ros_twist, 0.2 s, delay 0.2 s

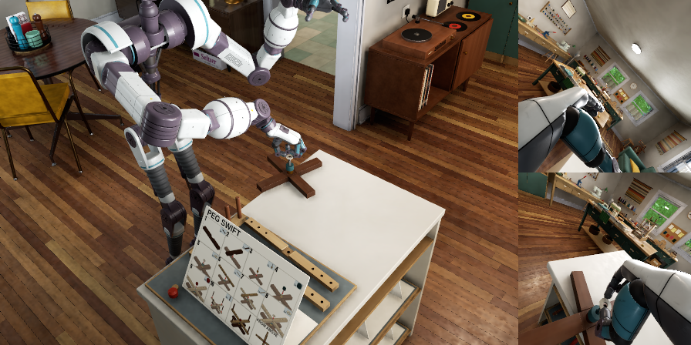R 595 160 101, 4 1 -100, 88 48 3, 11, tips 24 36 133, 27 78 136, 8 55 81. L 518 488 562, 68 -72 -12, -73 -68 -2, 119, tips 21 14 152, 30 -130 154, 6 -130 154. Base. Camera 1613 -1043 1329, -54 55 -64, 74 67 -6

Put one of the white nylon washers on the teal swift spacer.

right_twist: {linear: {x: 0.001, y: 0.000, z: -0.024}, angular: {x: 0.00, y: 0.00, z: 0.00}}
right_gripper: {position: 0.007}
right_thumb: {thumb_x: 0.000, thumb_y: 0.000, thumb_z: 0.000}
right_index: {index_x: 0.000, index_y: 0.000, index_z: 0.000}
right_middle: {middle_x: 0.000, middle_y: 0.000, middle_z: 0.000}
left_twist: {linear: {x: 0.000, y: 0.000, z: 0.000}, angular: {x: 0.00, y: 0.00, z: 0.00}}
left_gripper: {position: 0.119}
left_thumb: {thumb_x: 0.000, thumb_y: 0.000, thumb_z: 0.000}
left_index: {index_x: 0.000, index_y: 0.000, index_z: 0.000}
left_middle: {middle_x: 0.000, middle_y: 0.000, middle_z: 0.000}
cmd_vel: {linear: {x: 0.000, y: 0.000}, angular: {z: 0.00}}
